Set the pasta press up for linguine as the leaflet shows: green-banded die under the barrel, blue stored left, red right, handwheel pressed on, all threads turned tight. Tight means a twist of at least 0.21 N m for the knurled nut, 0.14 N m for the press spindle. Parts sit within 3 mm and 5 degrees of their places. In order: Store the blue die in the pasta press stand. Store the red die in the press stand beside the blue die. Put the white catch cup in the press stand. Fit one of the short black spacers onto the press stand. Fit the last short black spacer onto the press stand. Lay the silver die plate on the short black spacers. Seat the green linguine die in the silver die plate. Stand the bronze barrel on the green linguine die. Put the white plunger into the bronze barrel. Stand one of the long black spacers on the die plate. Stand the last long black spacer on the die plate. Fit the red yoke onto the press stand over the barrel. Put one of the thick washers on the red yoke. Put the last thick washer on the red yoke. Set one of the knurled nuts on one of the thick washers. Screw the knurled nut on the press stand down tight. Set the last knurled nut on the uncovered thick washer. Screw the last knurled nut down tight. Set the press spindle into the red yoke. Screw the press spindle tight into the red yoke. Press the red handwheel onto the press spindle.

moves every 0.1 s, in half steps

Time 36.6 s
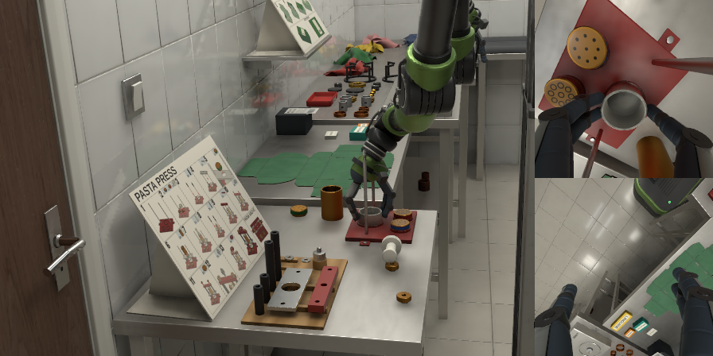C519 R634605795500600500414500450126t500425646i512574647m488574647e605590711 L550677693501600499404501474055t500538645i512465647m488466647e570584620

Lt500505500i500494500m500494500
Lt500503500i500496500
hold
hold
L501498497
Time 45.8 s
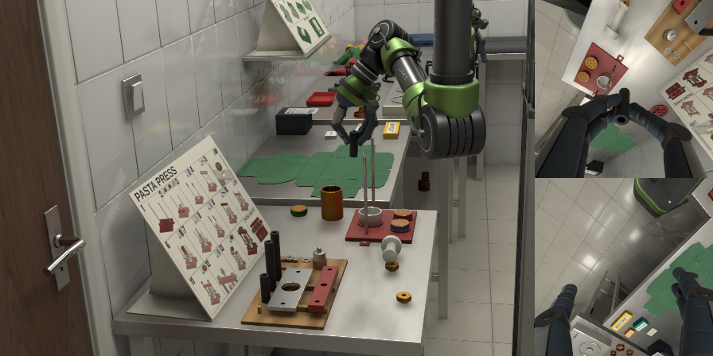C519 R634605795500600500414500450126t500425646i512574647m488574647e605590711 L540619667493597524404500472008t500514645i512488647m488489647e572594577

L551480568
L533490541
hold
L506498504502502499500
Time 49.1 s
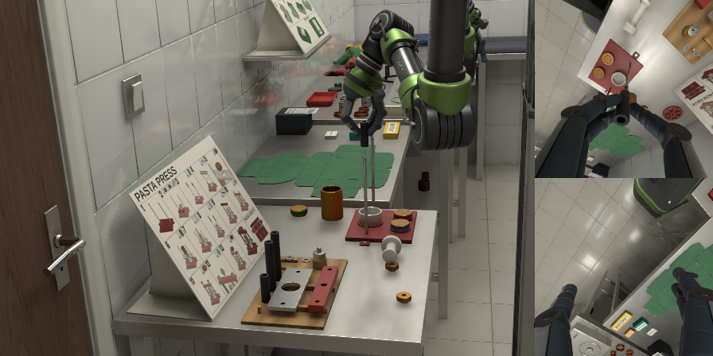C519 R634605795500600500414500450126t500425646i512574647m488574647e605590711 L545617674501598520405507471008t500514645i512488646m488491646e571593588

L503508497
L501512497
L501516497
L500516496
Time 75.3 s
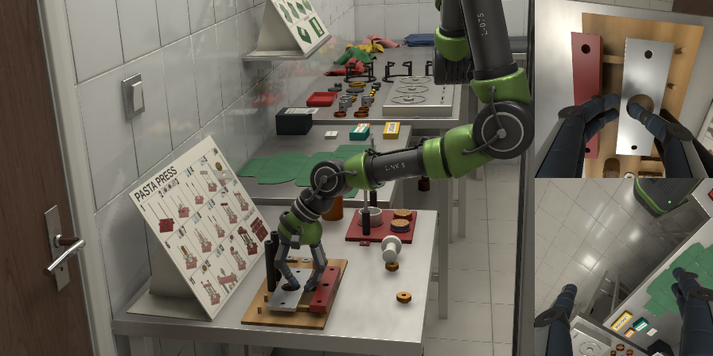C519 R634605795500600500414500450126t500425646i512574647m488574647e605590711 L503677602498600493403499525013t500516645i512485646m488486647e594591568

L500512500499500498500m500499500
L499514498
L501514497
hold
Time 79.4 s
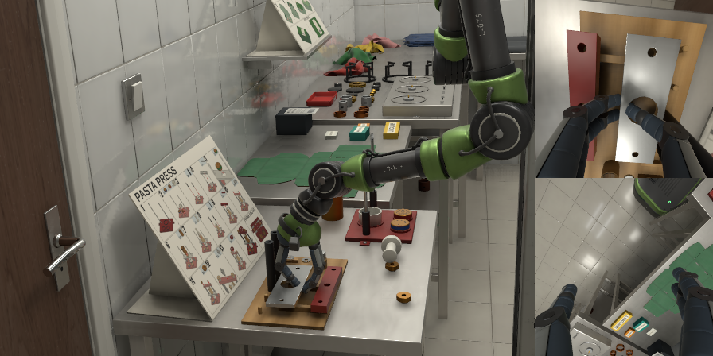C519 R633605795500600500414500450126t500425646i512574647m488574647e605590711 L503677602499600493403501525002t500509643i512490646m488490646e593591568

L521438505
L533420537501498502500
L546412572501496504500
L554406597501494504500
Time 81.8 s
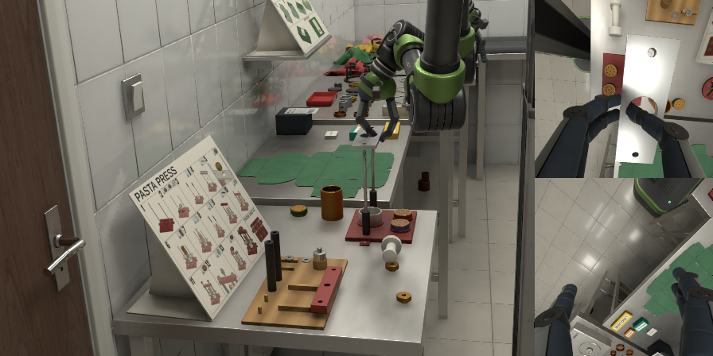C519 R634605795500600500414500450126t500425646i512574647m488574647e605590711 L556626691500600492403502525002t500509643i512490646m488490646e572589607

hold
Lt500465475i500533479m500534479
hold
L501498497501500502500
L501500497500500504500
L501504497
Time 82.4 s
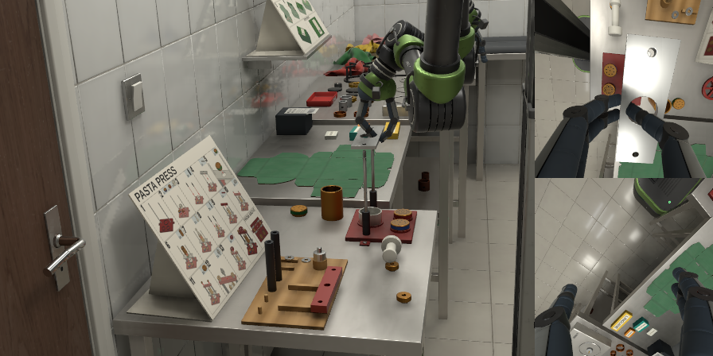C519 R634605795500600500414500450126t500425646i512574647m488574647e605590711 L556627691499600492403501525002t500509643i512490646m488490646e572589607

L501508497
L501512497
L501514497
L501510497
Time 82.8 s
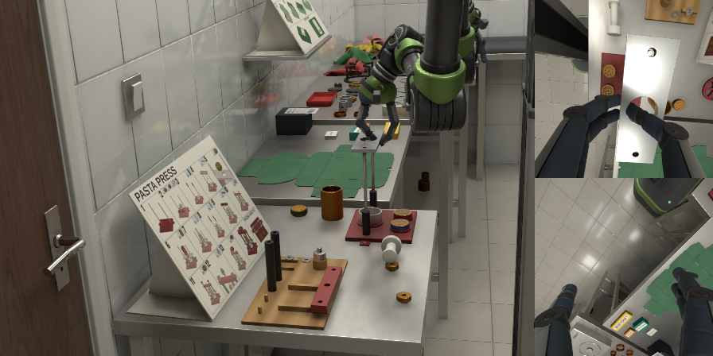C519 R634605795500600500414500450126t500425646i512574647m488574647e605590711 L556629691498600492403500525002t500509643i512490646m488490646e572589606

L501504497
L501500497
hold
hold
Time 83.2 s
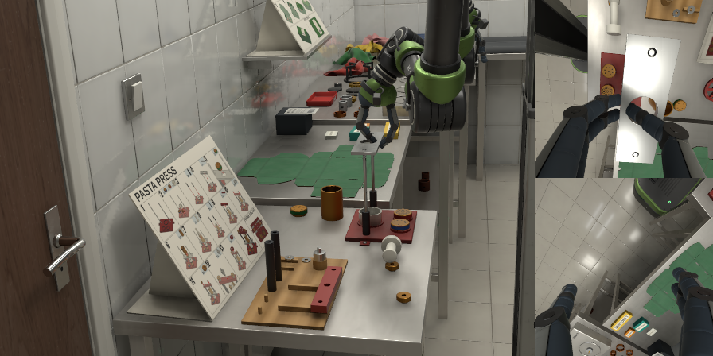C519 R634605795500600500414500450126t500425646i512574647m488574647e605590711 L556630691498600492403500525002t500510643i512490646m488490646e572590606

hold
hold
hold
L503496497
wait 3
L501508497
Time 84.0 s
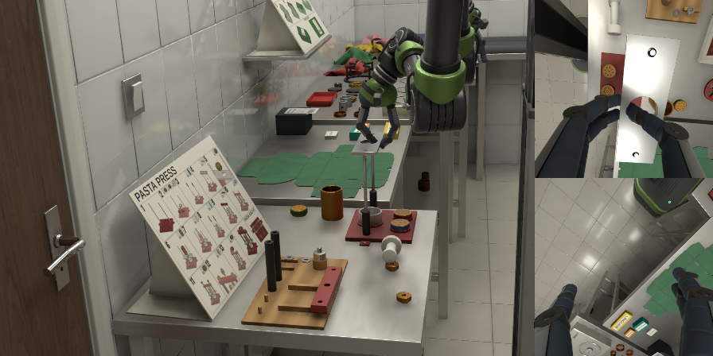C519 R634605795500600500414500450126t500425646i512574647m488574647e605590711 L556630691498600492403500525002t500509643i512490646m488490646e573590606

L501526497
L501550497
L501570497t500466476i500534478m500534478
L500584496
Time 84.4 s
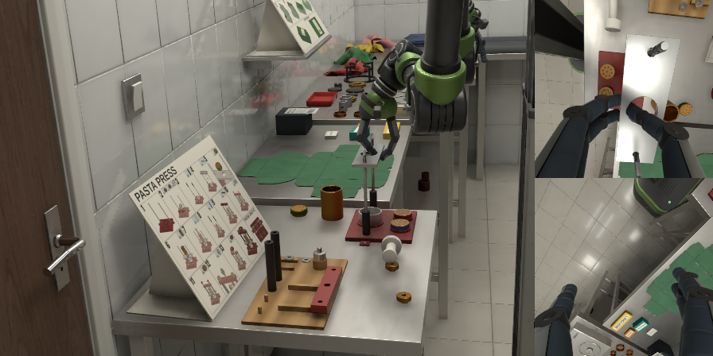C519 R634605795500600500414500450126t500425646i512574647m488574647e605590711 L556640691498600492403500525002t500510643i512490646m488490646e573590605

L500590496
L501592497
L501590497
L501584497
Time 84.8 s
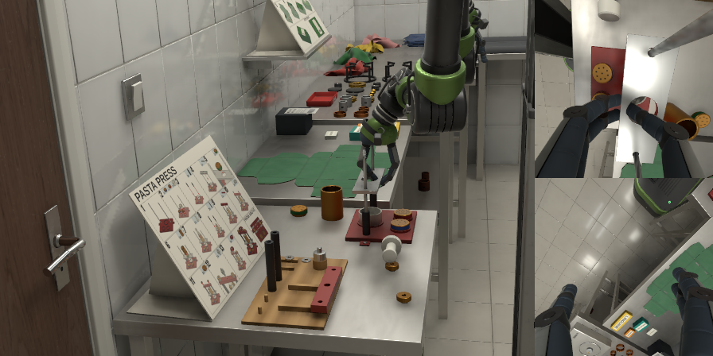C519 R634605795500600500414500450126t500425646i512574647m488574647e605590711 L556656691498600492403500525002t500510643i512491646m488490646e573590605

L501576497
L501556497
L501538497
L501518497
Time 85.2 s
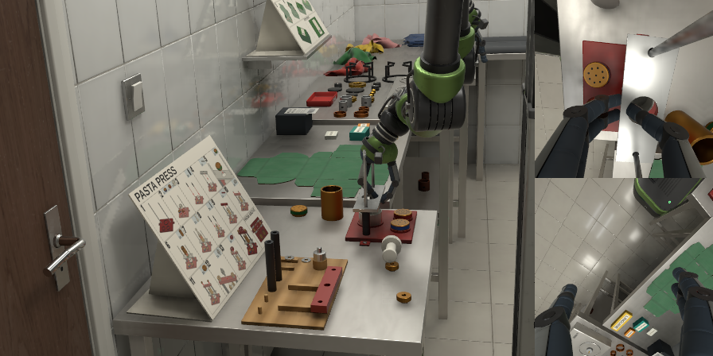C519 R634605795500600500414500450126t500425646i512574647m488574647e605590711 L556666691498600492403500525002t500510643i512490646m488490646e573589607

hold
hold
hold
Rt500504500i500496500m500496500 L501500497500500500500t500473483i500526485m500527485
Rt500512500i500488500m500488500 Lt500490496i500510496m500510496
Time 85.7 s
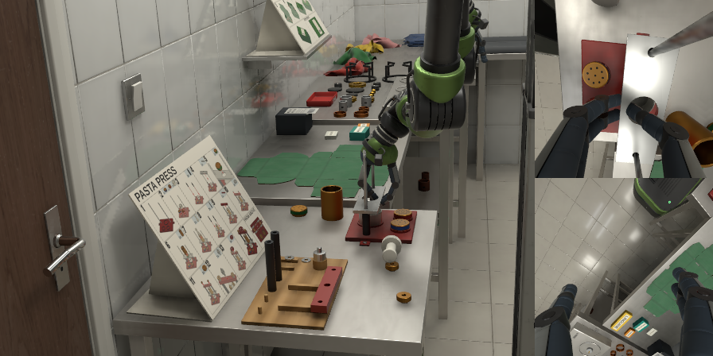C519 R634605795500600500414500450126t500426646i512573647m488573647e605590711 L556667691498600492403500525002t500510643i512490646m488490646e573589607

Lt500501500i500499500m500499500
Rt500511499i500489499m500489499 Lt500502500i500498500m500498500
Rt500511499i500490499m500490499 Lt500503500i500497500m500497500
Rt500511500i500489500m500489500
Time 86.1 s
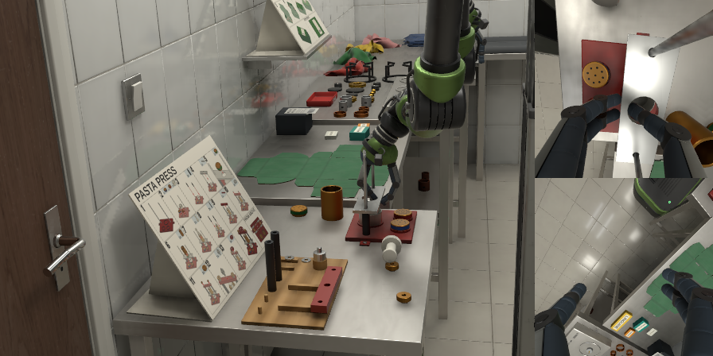C519 R634605795500600500414500450101t500440645i512558647m488558647e605590711 L556667691498600492403500525008t500513644i512488646m488488646e573589608

Rt500512500i500488500m500488500
Rt500504500i500499500m500499500
Rt500514500i500490500m500490500 Li500498500m500498500
Rt500503500i500497500m500497500 Lt500502501i500497500m500497500
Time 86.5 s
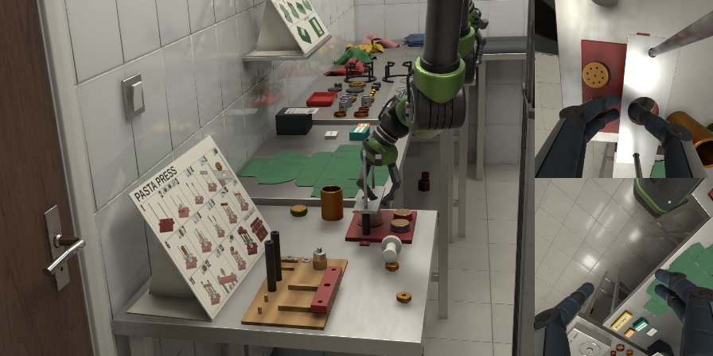C519 R634605795500600500414500450082t500451645i512550647m488550647e605590711 L556667691498600492403500525011t500514644i512487646m488487646e573589608

Rt500505500i500495500m500495500
Rt500508499i500494500m500494500 Lt500502501
Rt500525495i500481498m500481498 L501496497t500502501
Rt500505500i500495500m500495500 L501484497
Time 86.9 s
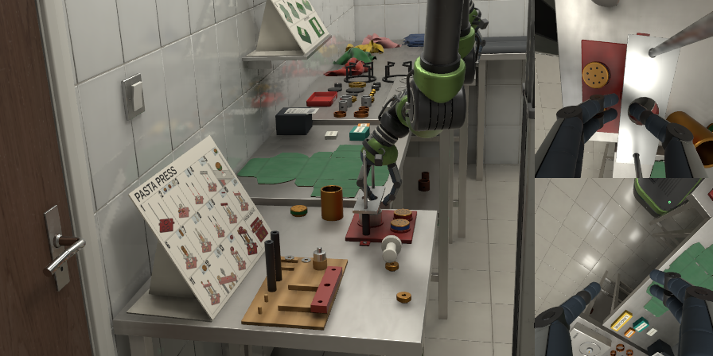C519 R634605795500600500414500450060t500463645i512540646m488540646e605590711 L556667691498600492403500525015t500516645i512484646m488484646e573589608

Rt500493501i500503500m500503500 L501468497
Rt500485502 L501440497
L499414498
L496382491500498500500
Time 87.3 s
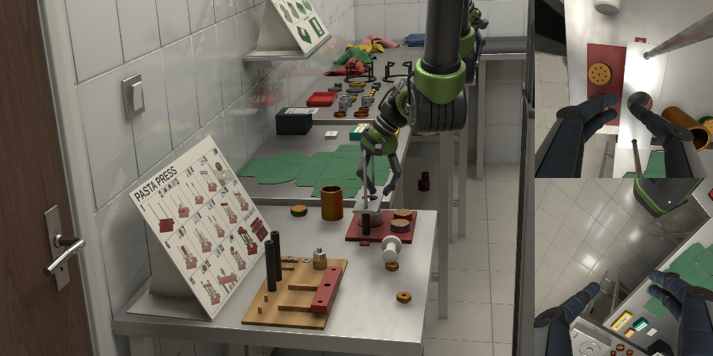C519 R634605795500600500414500450068t500457645i512542646m488542646e605590711 L556658691498600492403500525016t500517646i512484646m488484646e573590605

L492362479500494500500
L486354463500492500500
L478356446500488500500
L471372428501486502500
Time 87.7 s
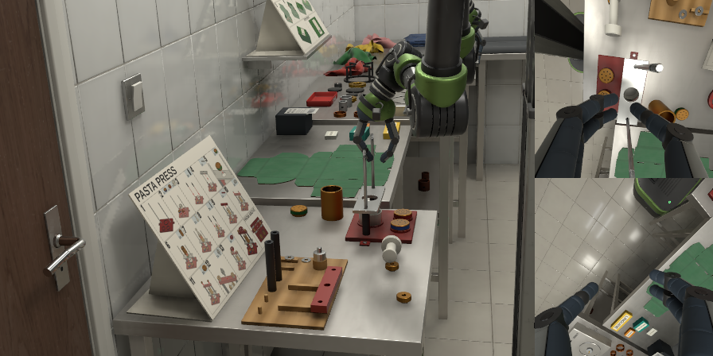C519 R634605795500600500414500450069t500456645i512543646m488543646e605590711 L554635686498600493402500521016t500517646i512484646m488484646e572591601

L463388413499482503500
L454414394499478503500
L446434379501474502500
L440456364501470504500
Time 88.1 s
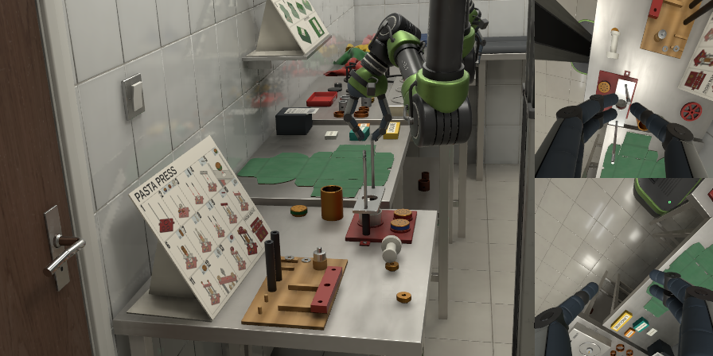C519 R634605795500600500414500450070t500456645i512543646m488543646e605590711 L546619670498600493400499510016t500517646i512484646m488484646e571593591

L437472355501468504500
L437484349499464503500
L436490347499462503500
L440490345500458500500
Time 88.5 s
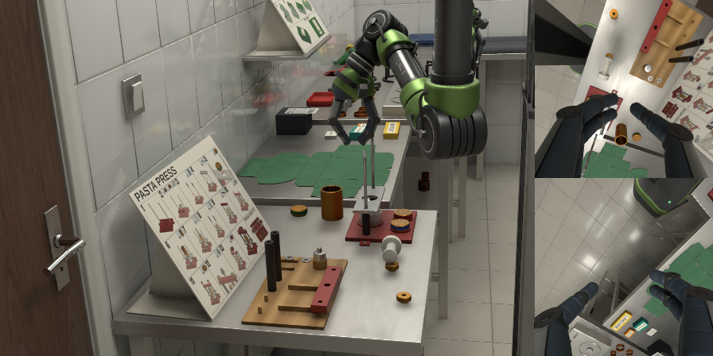C519 R634605795500600500414500450070t500456645i512543646m488543646e605590711 L536615646498600494401498490016t500517646i512484646m488484646e573594574

L444490344501454497500
L447488341501448497500
L450488339502444495500
L453486340504440494500
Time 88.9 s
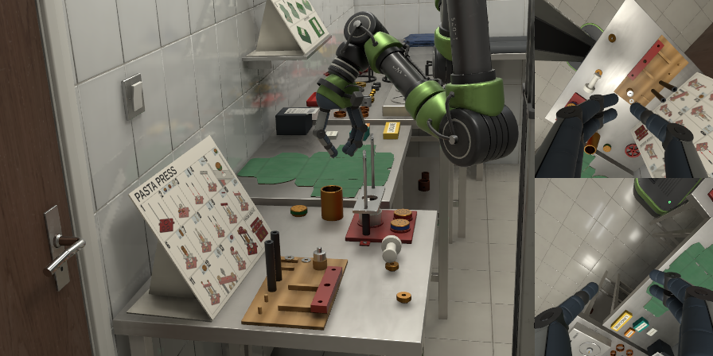C519 R634605795500600500414500450070t500456645i512543646m488543646e605590711 L526613620502600496407501462016t500517646i512484646m488484646e582592561

L457486339505436492500
L461484339505434492500
L466484340508432493500
L470484340508432493500
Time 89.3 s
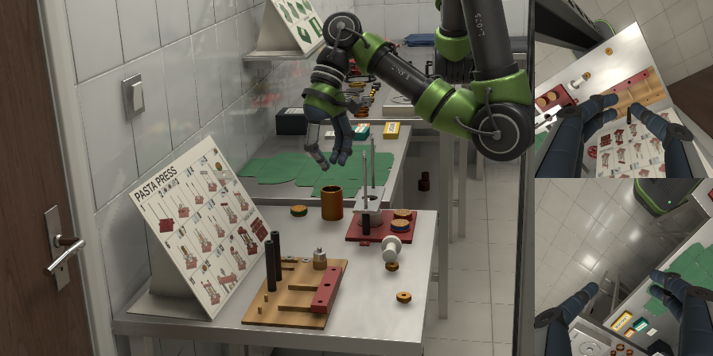C519 R634605795500600500414500450070t500456645i512543646m488543646e605590711 L519610594508600503428508431016t500517646i512484646m488484646e595590565

L477486336507432495500
L484486333506434498500
L494488331502436499500
L505488331500442500500
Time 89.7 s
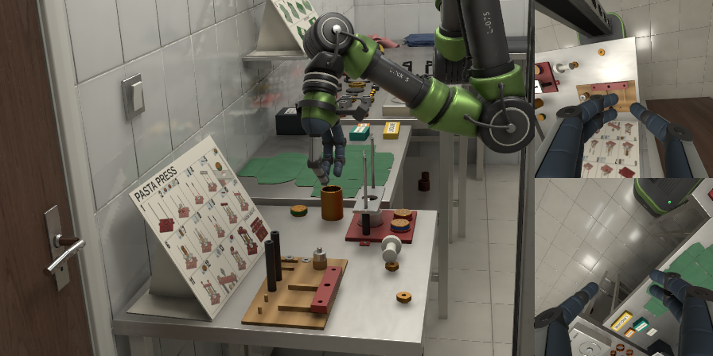C519 R634605795500600500414500450070t500456645i512543646m488543646e605590711 L516607567508599511460514410016t500517646i512484646m488484646e594591579

L516490332496446501500
L527490334493452503500
L539492336488458502500
L548494339486464503500
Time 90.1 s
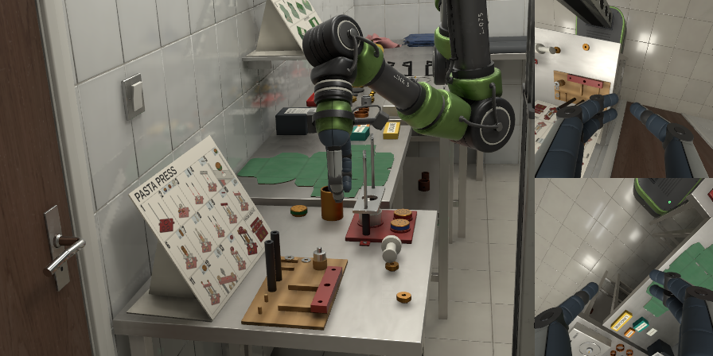C519 R634605795500600500414500450070t500456645i512543646m488543646e605590711 L520605540503599511487511402016t500517646i512484646m488484646e585593585

L556496342484468502500
L561498343483470500500
L563498344483474500500
L563498344485476501500
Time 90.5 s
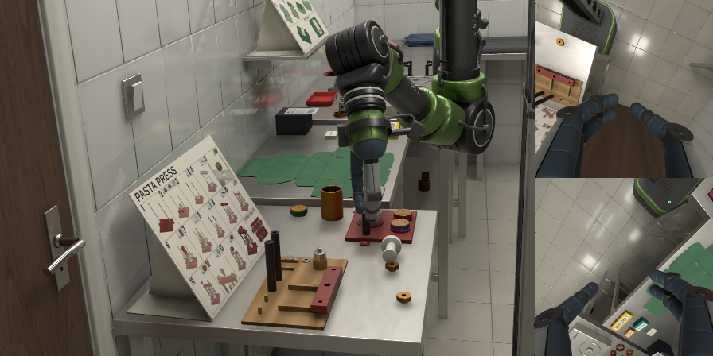C519 R634605795500600500414500450070t500456645i512543646m488543646e605590711 L529605514501600504504503400016t500517646i512484646m488484646e577594583

L562498342489478500500
L561498343492478501500
L560498341496480500500
L557500350498484501500
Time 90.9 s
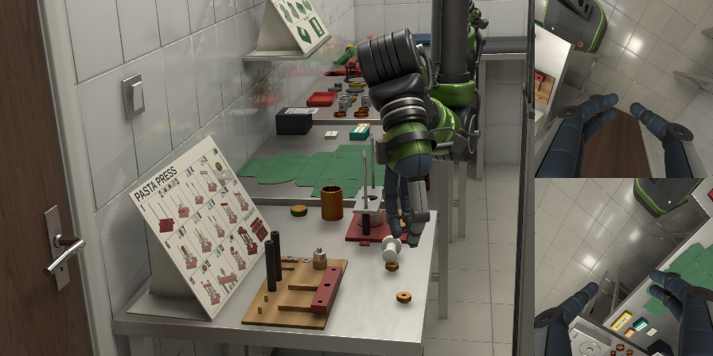C519 R634605795500600500414500450070t500456645i512543646m488543646e605590711 L539604488500600500517499401016t500517646i512484646m488484646e569593571

L551500363500486500500
L539500393500490500500
R499500498 L529500425500492500500
R492506495 L516500458
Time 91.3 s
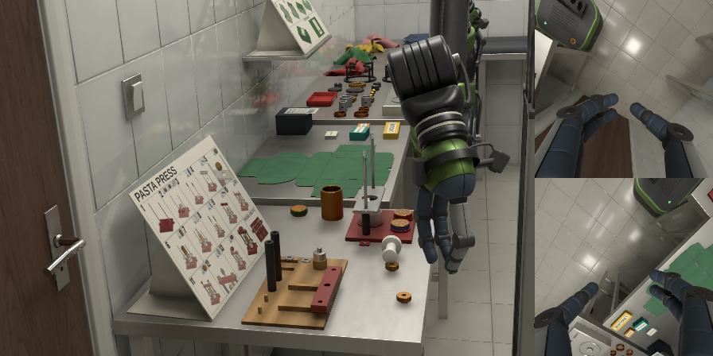C519 R634605794500600500414500450070t500456645i512543646m488543646e605590711 L546604469500600500523500403016t500517646i512484646m488484646e565591557

R479512489
R454526475
R428538461500498500500 L502500499
R405552446
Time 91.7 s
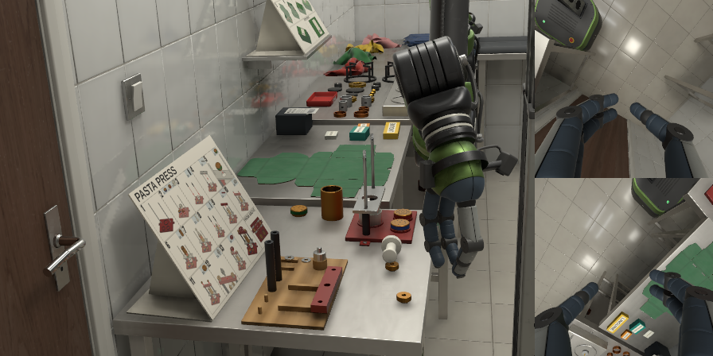C519 R627608791500600500414500449070t500456645i512543646m488543646e603591705 L547604466500600500524500403016t500517646i512484646m488484646e565591555

R388558435
R380564430500498500500
R377566429
R378566431
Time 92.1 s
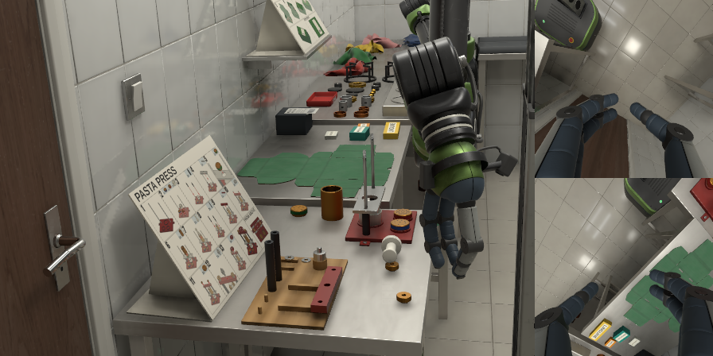C519 R607619779501600500414501448070t500456645i512543646m488543646e600594690 L547604466500600500524500403016t500517646i512484646m488484646e565591555

R378566431499496503500
R378568431
R378568431
R378568431
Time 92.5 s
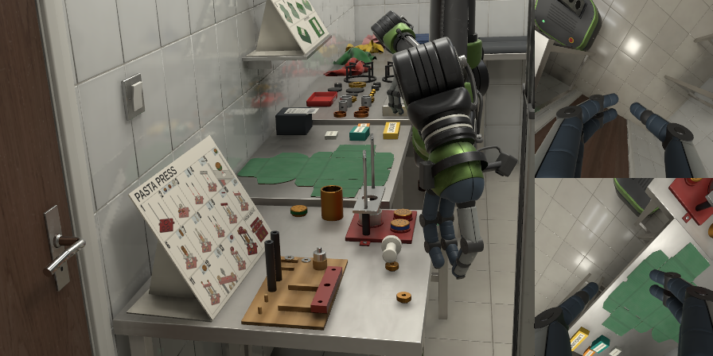C519 R586630768500600500415501447070t500456645i512543646m488543646e602594680 L547604466500600500524500403016t500517646i512484646m488484646e565591555

R376568431498498501500
R376566431
R376566431499496503500
R376566431
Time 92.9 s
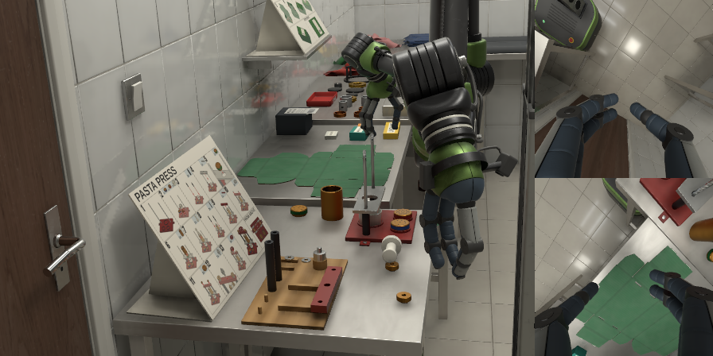C519 R565641756501600500416501446070t500456645i512543646m488543646e604594680 L547604466500600500524500403016t500517646i512484646m488484646e565591555

R376568431
R375568429499498503500
R375566429
R373566430498498501500
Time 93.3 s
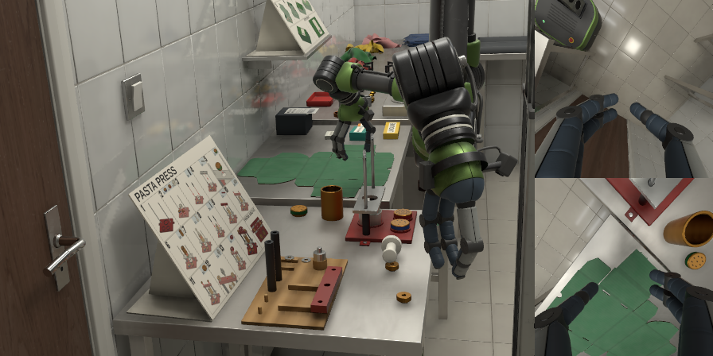C519 R544653744501600501417501445070t500456645i512543646m488543646e600594685 L547604466500600500524500403016t500517646i512484646m488484646e565591555

R374566432498498501500
R374566432
R376564431499498503500
R382560435497498503500
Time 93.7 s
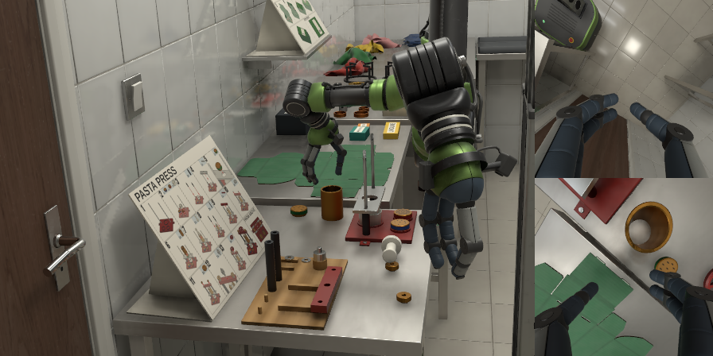C519 R523665732501600501417502444070t500456645i512543646m488543646e586593690 L547604466500600500524500403016t500517646i512484646m488484646e565591555

R395554441
R419540456498498501500
R446528469
R470514483
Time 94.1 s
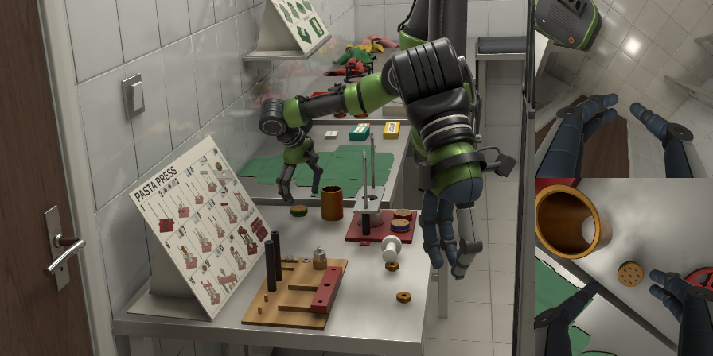C519 R507672723501600501418501443070t500456645i512543646m488543646e571589692 L547604466500600500524500403016t500517646i512484646m488484646e565591555

hold
R497500499499500503500
hold
hold
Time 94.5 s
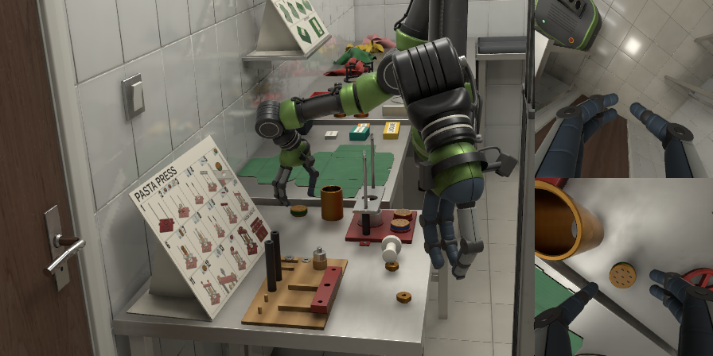C519 R505673722500600500418500443070t500456645i512543646m488543646e570588692 L547604466500600500524500403016t500517646i512484646m488484646e565591555

hold
hold
hold
R504500505 L503498503
L504498505
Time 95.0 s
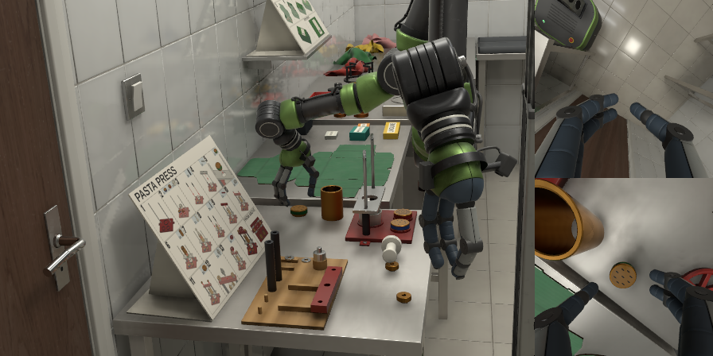C519 R506673722500600500418500443070t500456645i512543646m488543646e570588692 L547604466500600500524500403016t500517646i512484646m488484646e565591555

R502500506
hold
R501498502
hold
hold
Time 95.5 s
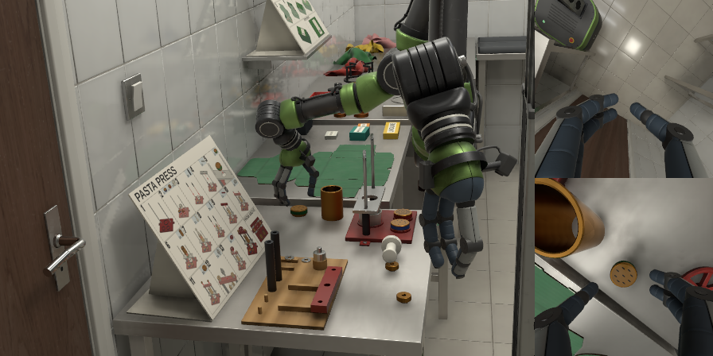C519 R505673723500600500418500443070t500456645i512543646m488543646e570588693 L547604467500600500524500403016t500517646i512484646m488484646e565591555

R504506500t500505500i500495500m500495500
R504516500
R506528500t500505500i500495500m500495500
R504536500t500505500i500495500m500495500
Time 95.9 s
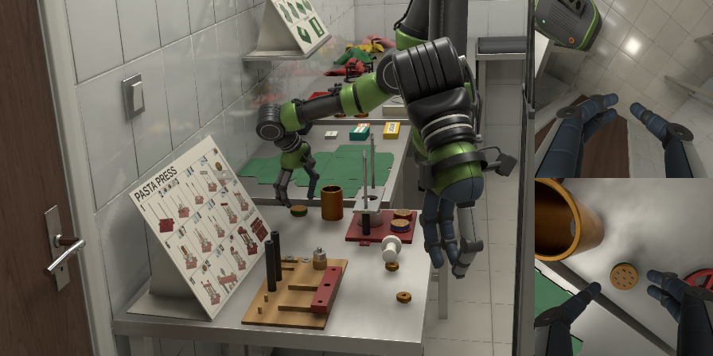C519 R506676723500600500418500443061t500460645i512539646m488539646e569588693 L547604467500600500524500403016t500517646i512484646m488484646e565591555

R504536500t500505500i500495500m500495500
R503530501t500505500i500495500m500495500
R503518501t500505500i500495500m500495500
Rt500505500i500495500m500495500
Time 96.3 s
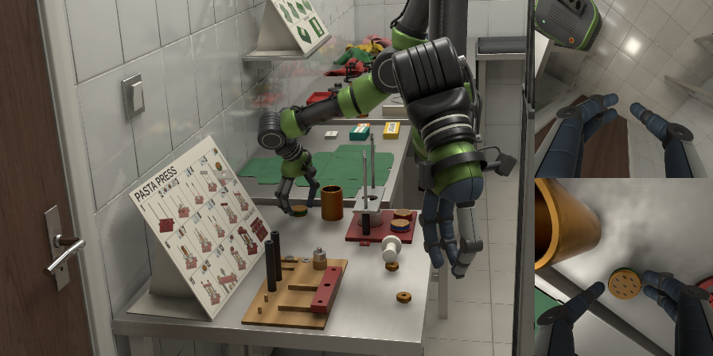C519 R506681722500600500418500443051t500466645i512534646m488534646e567587693 L547604467500600500524500403016t500517646i512484646m488484646e565591555

Rt500505500i500495500m500495500 L503498501
Rt500505500i500495500m500495500
Rt500505500i500495500m500495500
Rt500505500i500495500m500495500
Rt500504499i500497499m500497499
Rt500512497i500491498m500491498
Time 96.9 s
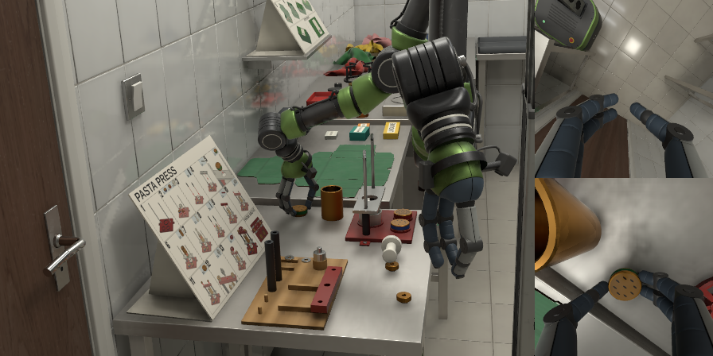C519 R506681722500600500418500443040t500471646i512528647m488529647e567587693 L547604467500600500524500403016t500517646i512484646m488484646e565591555

R503492501t500520493i500485496m500485496
R503478501t500521492i500484495m500483495
R504450499500494500500t500521492i500482495m500482495
R508420493500488500500t500520493
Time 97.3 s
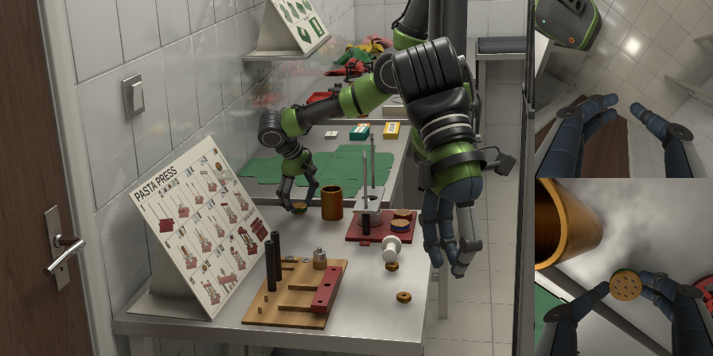C519 R506678722500600500418500442037t500474644i512528646m488528646e569588693 L547604467500600500524500403016t500517646i512484646m488484646e565591555

R519402482500474500500
R533400468498458501500
R550410451498440501500
R567422439500422500500
